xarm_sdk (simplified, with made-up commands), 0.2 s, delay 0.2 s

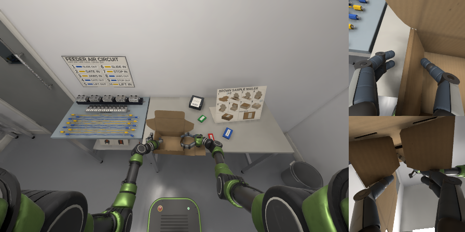R 537 -63 885, -1 99 -10, -99 1 13, 56, tips 0 -37 145, 12 35 146, -12 38 147. L 570 151 848, 72 4 -69, 3 -100 -2, 54, tips 0 38 146, 12 -33 147, -12 -33 146. Base. Head 0 52. Camera 104 -1 1736, 61 0 -79, 0 -100 0
right.set_servo_cartesian([537.1, -62.9, 884.6, 128.3, 80.7, -141.6])
right.set_gripper_position(378)
right.move_thumb(0.0, -36.9, 144.9)
right.move_index(11.5, 34.9, 145.9)
right.move_middle(-11.5, 37.7, 146.5)
left.set_servo_cartesian([570.0, 150.7, 847.6, -178.5, -46.4, 0.9])
left.set_gripper_position(366)
left.move_thumb(0.0, 38.2, 145.8)
left.move_index(11.5, -33.3, 146.9)
left.move_middle(-11.5, -33.3, 146.5)
base.move(0.0, 0.0, 0.0)
head.move(-0.1, 52.1)

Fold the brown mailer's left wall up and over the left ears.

right.set_servo_cartesian([531.1, -60.7, 873.1, 127.6, 79.8, -141.9])
right.set_gripper_position(402)
right.move_thumb(0.0, -37.9, 145.6)
right.move_index(11.5, 38.2, 146.1)
right.move_middle(-11.5, 38.1, 146.6)
left.set_servo_cartesian([578.1, 164.3, 844.5, -169.1, -47.1, -1.0])
left.set_gripper_position(333)
left.move_thumb(0.0, 32.4, 145.3)
left.move_index(11.5, -33.4, 146.7)
left.move_middle(-11.5, -33.5, 146.6)
base.move(0.0, 0.1, 0.0)
head.move(-0.2, 52.2)
